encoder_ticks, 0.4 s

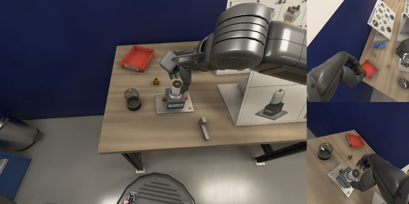R joints 102 31 -74 122 67 -85 62, 448 -13 941, 1 2 -100, 88 48 2, 51, tips 15 15 124, 21 81 126, 4 79 126, -12 79 122, -29 80 110. L joints 139 42 -90 79 107 -84 12, 542 199 1172, 0 0 -100, -86 50 0, 20, tips 15 -28 124, 22 -64 125, 4 -64 125, -13 -58 121, -28 -59 110. Torso joints 175. Base. Head 9 45. Camera 159 13 1244, 56 11 -82, 15 -99 -3
3208,2397,1207,3431,2810,1082,2748,51,15,15,124,21,81,126,4,79,126,-12,79,122,-29,80,110,3632,2526,1026,2943,3271,1088,2181,20,15,-28,124,22,-64,125,4,-64,125,-13,-58,121,-28,-59,110,175,0,0,2048,2150,2564

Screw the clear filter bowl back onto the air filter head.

3324,2341,1271,3335,2936,1019,2718,71,15,4,124,21,89,126,4,90,125,-13,89,122,-27,90,109,3632,2526,1026,2943,3271,1088,2180,6,18,-56,114,20,-45,118,4,-53,120,-13,-58,121,-28,-59,110,175,0,0,2048,2149,2564
